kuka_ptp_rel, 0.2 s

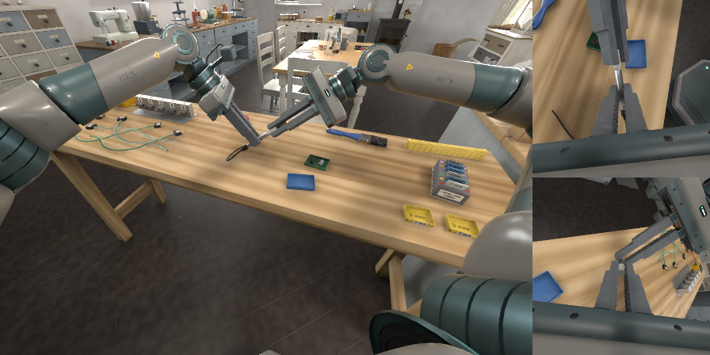R joints 121 74 -111 116 -51 46 98, 569 -261 152, 34 74 -58, 79 10 60, 11. L joints 97 1 -79 68 -62 78 -47, 590 -214 123, -24 -53 -81, -91 42 0, 10. Torso joints 546. Camera 132 -38 419, 68 -31 -66, -42 -91 0

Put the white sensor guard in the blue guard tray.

R: PTP_REL {A1 -3.12, A2 0.41, A3 3.73, A4 0.08, A5 -1.02, A6 0.72, A7 -23.06}
R: GRIP(0.0)
L: PTP_REL {A1 0.00, A2 0.01, A3 0.00, A4 0.05, A5 -0.01, A6 -0.02, A7 0.02}
L: GRIP(0.3)
